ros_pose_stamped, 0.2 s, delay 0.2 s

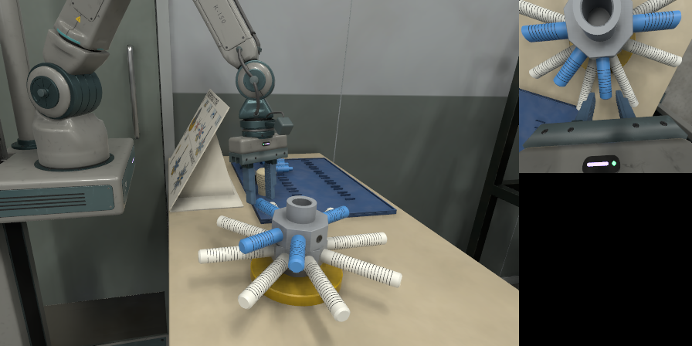R 446 -230 119, 5 -13 -99, -93 -38 1, 37. Base. Camera 271 -851 391, 25 91 -33, 97 -25 4
pose: {position: {x: 0.4457, y: -0.2297, z: 0.1188}, orientation: {x: 0.828, y: -0.556, z: 0.056, w: 0.041}}
gripper: {position: 0.0375}
base: {forward: 0.0000, left: 0.0000, turn_left: 0.000}

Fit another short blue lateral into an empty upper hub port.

pose: {position: {x: 0.4704, y: -0.1872, z: 0.1599}, orientation: {x: 0.865, y: -0.497, z: 0.059, w: 0.037}}
base: {forward: 0.0001, left: 0.0000, turn_left: -0.001}
